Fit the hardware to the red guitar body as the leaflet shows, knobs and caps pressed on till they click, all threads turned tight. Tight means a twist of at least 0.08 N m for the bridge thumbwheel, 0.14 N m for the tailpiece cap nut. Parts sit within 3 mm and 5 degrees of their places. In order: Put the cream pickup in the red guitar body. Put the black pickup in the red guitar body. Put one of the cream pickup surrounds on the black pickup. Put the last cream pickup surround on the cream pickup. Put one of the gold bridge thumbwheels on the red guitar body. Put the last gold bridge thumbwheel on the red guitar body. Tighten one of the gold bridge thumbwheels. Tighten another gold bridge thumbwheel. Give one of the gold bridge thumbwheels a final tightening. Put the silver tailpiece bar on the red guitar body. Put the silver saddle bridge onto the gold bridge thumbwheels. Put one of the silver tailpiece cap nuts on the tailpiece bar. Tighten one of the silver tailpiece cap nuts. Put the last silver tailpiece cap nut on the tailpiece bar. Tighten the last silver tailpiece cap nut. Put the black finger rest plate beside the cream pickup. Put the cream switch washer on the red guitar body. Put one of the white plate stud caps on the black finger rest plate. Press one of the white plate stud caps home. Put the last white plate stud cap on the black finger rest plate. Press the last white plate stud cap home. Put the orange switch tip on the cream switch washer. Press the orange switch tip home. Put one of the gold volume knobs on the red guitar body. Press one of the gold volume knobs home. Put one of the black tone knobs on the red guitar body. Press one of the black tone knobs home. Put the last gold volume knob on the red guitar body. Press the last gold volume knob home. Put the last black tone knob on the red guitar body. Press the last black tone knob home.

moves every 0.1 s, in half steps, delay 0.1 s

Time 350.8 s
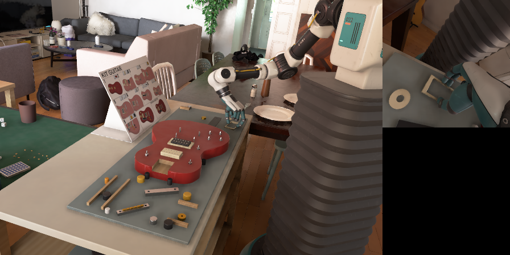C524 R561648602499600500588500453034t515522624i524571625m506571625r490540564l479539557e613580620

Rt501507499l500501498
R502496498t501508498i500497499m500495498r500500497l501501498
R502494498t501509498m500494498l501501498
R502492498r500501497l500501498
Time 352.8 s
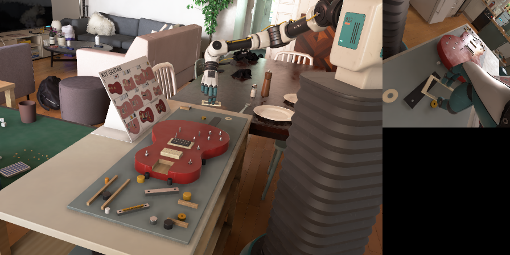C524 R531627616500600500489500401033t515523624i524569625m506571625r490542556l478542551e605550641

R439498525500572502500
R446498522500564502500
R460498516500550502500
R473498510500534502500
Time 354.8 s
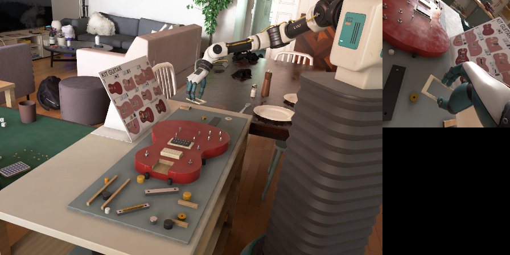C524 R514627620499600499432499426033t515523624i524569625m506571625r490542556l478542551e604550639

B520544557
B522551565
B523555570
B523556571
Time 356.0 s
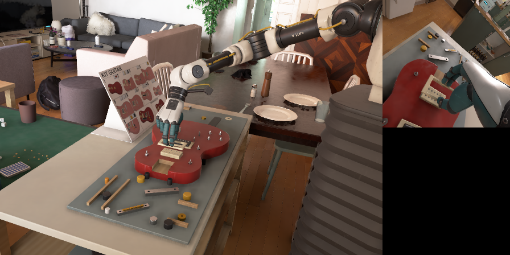C524 R494627498499600500471500404033t515523624i524569625m506571625r490542556l478542551e566550556

hold
hold
hold
hold
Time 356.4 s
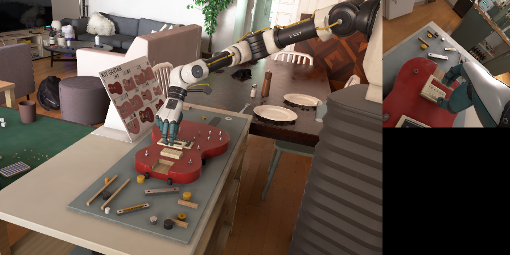C524 R493627500500600499470499405033t515523624i524569625m506571625r490542556l478542551e566550556

hold
hold
R502508502
R504518501
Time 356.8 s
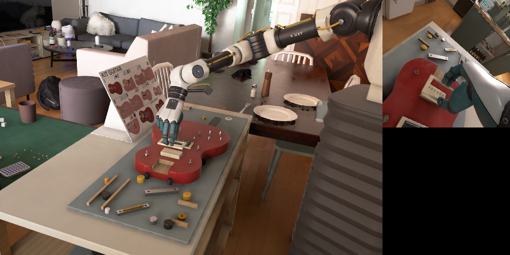C524 R493627500499600500470500405033t515523624i524569625m506571625r490542556l478542551e566550556

R506524501
R506522503500502500500
R504514501
hold
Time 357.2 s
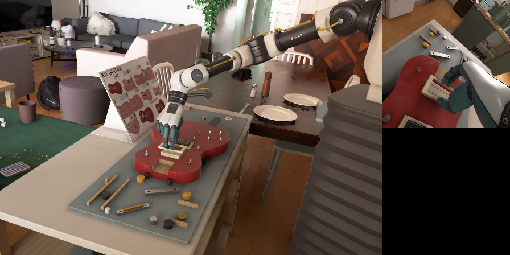C524 R494632501500600500470500405033t515523624i524569625m506571625r490542556l478542551e568555555

hold
hold
R502496500495500505500
R504496501490500512500
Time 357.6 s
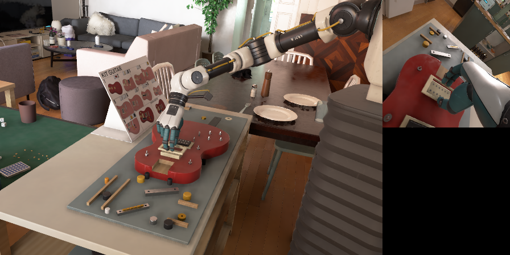C524 R494633501499600499470499405033t515523624i524569625m506571625r490542556l478542551e568555555

R506498503488500514500
R508500503488500514500
R506504503
R502504502
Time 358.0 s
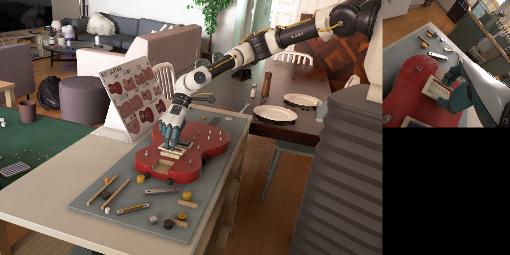C524 R495633501491599491470489405033t515523624i524569625m506571625r490542556l478542551e569551558

R498502498
R495500497
R497498494
R499498494503500495500
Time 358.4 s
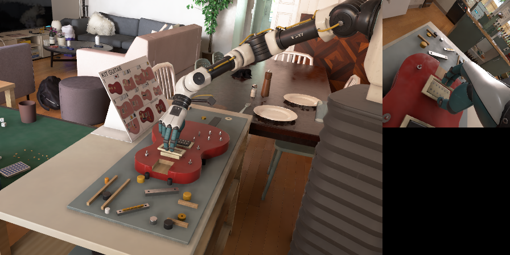C524 R494634501490599491470488405033t515523624i524569625m507571625r490542556l478542551e569552558

R497500494509500491500
R497502494512500488500
R497504492512500488500
R499504494511500490500
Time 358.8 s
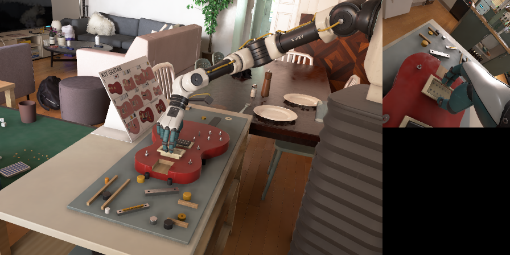C524 R493635501496600496470495405033t515523624i524569625m507571625r490542556l478542551e569556555

R501504496507500493500
R504504499
R504502499
hold
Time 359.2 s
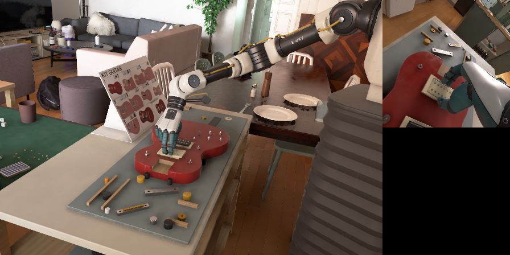C524 R493636500501600500470501405033t515523624i524569625m507571625r490542556l478542551e568560551

hold
hold
Rt500508499i499498500m500495499r500501500
Rt500502500i500503501m500500499r500500503l501498502
R502494500500498500500t500494501i500508501m500505500r500498508l501498506
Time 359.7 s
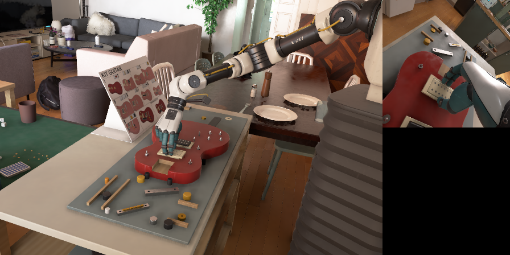C524 R494636500501600500470501405032t515523624i524569625m507572626r490542556l478542551e568560551

R502492500t500491501i500509501m500507500l501498507
R502488498t500492500i500506500r500500503
R502486498r500500502l500499502
R502478500r500500502l500500501
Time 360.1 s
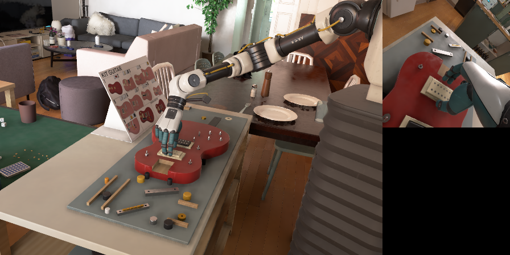C524 R494635500501600500471500404048t515515625i524578626m507578625r490540564l479539558e568560551

R502472500500502500500l500500501
R502468498
R502470498
R502478498
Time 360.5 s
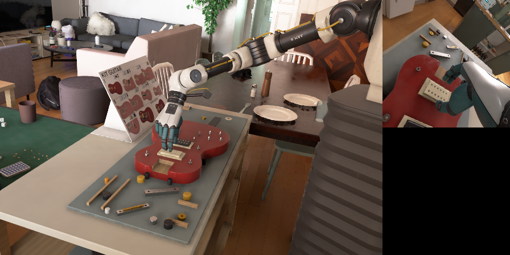C524 R493631500501600500470500405049t515515624i524579625m507579625r490540566l479539560e567556554

hold
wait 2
Rt500499500i500502500m500499500
Rt500494501i498508501m499489495
Rt500484501i495518501m498474480
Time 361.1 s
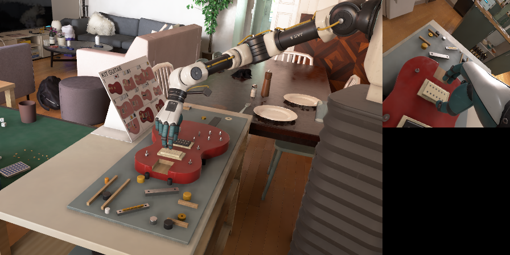C524 R493629500501600500470500405049t515515624i524579625m507579625r490540566l479539560e567553555

Rt500478500i493521499m499469462
Rt500480498i494517497m501479458
hold
Rm501499489
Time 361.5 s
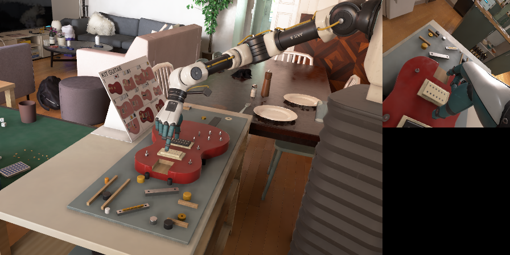C524 R493629500501600500470500405066t515492624i517602625m505545587r490540566l479539560e567553555

Rm500500496
hold
R505496491500504502500t500515501i499489501
R507492477500512502500t500516501i499489502
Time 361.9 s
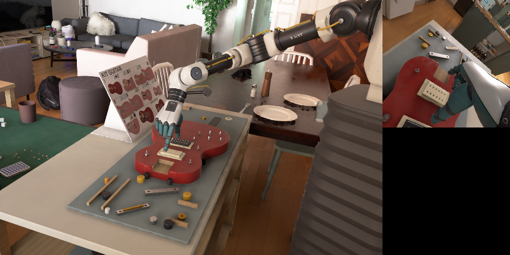C524 R493629500501600500470500405072t515488623i516606624m506544574r490540566l479539560e567553555

R512492456500524502500t500513498i500488500
R518492429500536500500t500509493i500488491
R522494410500546500500t501512485i500489488
R520494400500552500500t501510485i501489484
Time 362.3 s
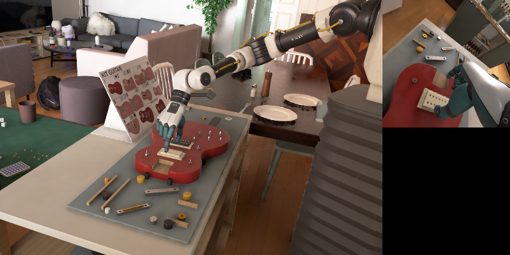C524 R495628493500600500457500410045t515506622i515588623m506544574r490540566l479539560e569557555

R520496398500554502500t501510489i501490490
R521498392500558502500t501507496i501493497
R524498384500562502500t501508498i500501501m500500499l500500499
R523498378500566502500t500502500i501496499m501500500l500499500
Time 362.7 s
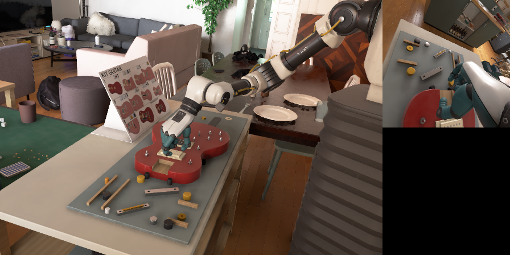C524 R499628473500600500427500431024t517520607i516574608m506544574r490540566l479539560e579579539

R525498377502566502500t500501500l500500501
R527502377502566500500m500500501l500500501
R526508379502564500500t500499499i500498499m499500500l500500499
R523522390502558500500t500501500i499500500l501500500
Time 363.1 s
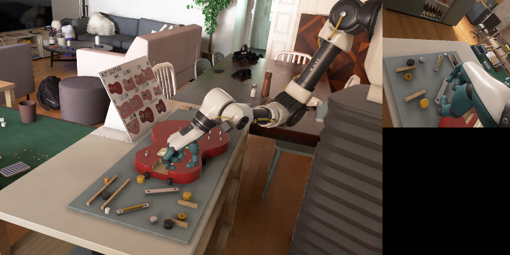C524 R503628449500600500405500470020t517523606i517571607m507544574r490540566l478539560e591593503

R521536408502548502500t500501500i500498500l501500499
R516544443502530502500t500504499i501495499m500500497r500500497l500501498
R508540473500514502500t500500501i500501500m501500500r500500501l500501500
R503524494t500499501m500500501r500500501l500500501
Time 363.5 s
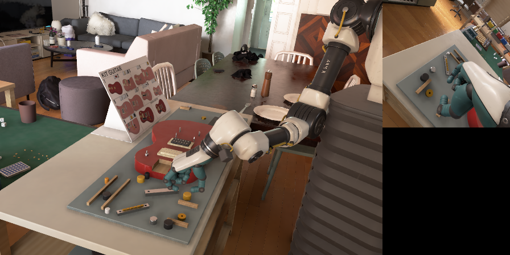C524 R507634431500600500400500503017t517524606i517568607m506544573r490540565l479539559e596591478

Rm500500502
R504498499500500500500t500499500
hold
hold
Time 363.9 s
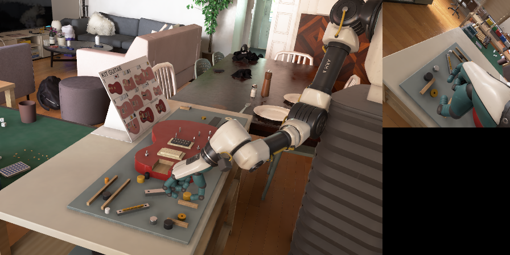C524 R507638430500600500400499505019t517523607i517571607m506544574r490540566l479539560e596591477

R500510500
R500524500
R500544500
R500556500
